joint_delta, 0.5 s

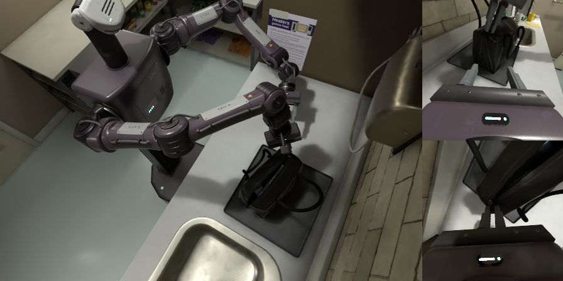R joints 105 -9 -107 48 -76 8 25, 646 47 1095, 32 -2 -95, -80 -55 -26, 9. L joints 90 61 -117 84 0 49 -110, 593 189 1056, 24 -91 -34, -97 -25 0, 66. Torso joints 802. Base. Camera 632 -348 1907, -29 36 -89, 90 43 -12

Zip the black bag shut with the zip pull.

R500500501500499499500491 L420447546475567473518500 B500500500
